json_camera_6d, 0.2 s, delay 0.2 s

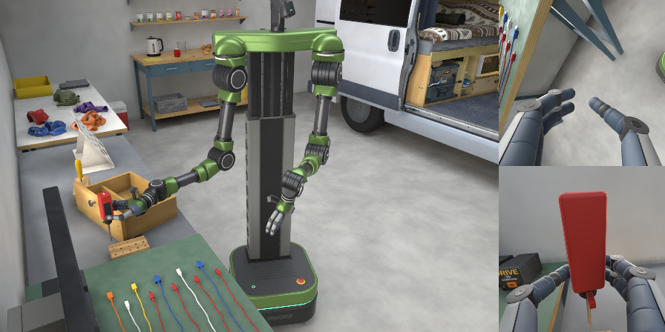R -550 188 1549, -88 25 -41, -48 -38 79, 34, tips 0 -21 141, 12 30 148, -12 30 148. L 95 273 1678, -47 88 -3, 34 21 92, 20, tips 0 19 146, 12 -18 147, -12 -18 147. Base. Camera 1045, -1 -90 -43
{"right": {"position": [-0.550, 0.188, 1.549], "rotation": [-0.045, -0.889, -0.455, -0.479, -0.380, 0.791], "gripper": 0.034, "thumb": [0.000, -0.021, 0.141], "index": [0.012, 0.030, 0.148], "middle": [-0.012, 0.030, 0.148]}, "left": {"position": [0.095, 0.273, 1.678], "rotation": [-0.817, -0.416, 0.398, 0.339, 0.211, 0.917], "gripper": 0.020, "thumb": [0.000, 0.019, 0.146], "index": [0.012, -0.018, 0.147], "middle": [-0.012, -0.018, 0.147]}, "base": [0.000, 0.000, 0.000]}

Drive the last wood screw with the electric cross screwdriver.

{"right": {"position": [-0.550, 0.211, 1.560], "rotation": [-0.041, -0.889, -0.456, -0.482, -0.382, 0.789], "gripper": 0.019, "thumb": [0.000, 0.017, 0.117], "index": [0.012, -0.009, 0.131], "middle": [-0.012, -0.009, 0.132]}, "left": {"position": [0.095, 0.273, 1.679], "rotation": [-0.817, -0.417, 0.398, 0.339, 0.211, 0.917], "gripper": 0.020, "thumb": [0.000, 0.019, 0.146], "index": [0.012, -0.018, 0.147], "middle": [-0.012, -0.018, 0.147]}, "base": [0.000, 0.000, 0.000]}
